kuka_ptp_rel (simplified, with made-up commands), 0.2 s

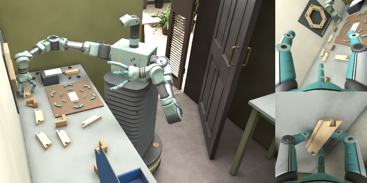R joints 111 74 -116 77 -117 99 -164, 458 -600 18, 6 -6 -100, 70 -71 8, 56, tips 0 -38 147, 30 18 147, -31 19 147. L joints 57 31 -12 139 -122 86 -118, 403 47 300, 36 -92 -15, -89 -29 -36, 142, tips 0 82 147, 71 -41 147, -71 -41 147. Torso joints 265. Base. Camera 1491 660 1013, -77 -32 -55, -41 91 5

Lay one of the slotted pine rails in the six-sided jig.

R: PTP_REL {A1 0.04, A2 0.02, A3 -0.01, A4 0.06, A5 -0.03, A6 0.02, A7 0.03}
R: GRIP(51.9)
R: SET_thumb({thumb_x 0.0, thumb_y 1.9, thumb_z -0.1})
R: SET_middle({middle_x 1.6, middle_y -1.5, middle_z -0.2})
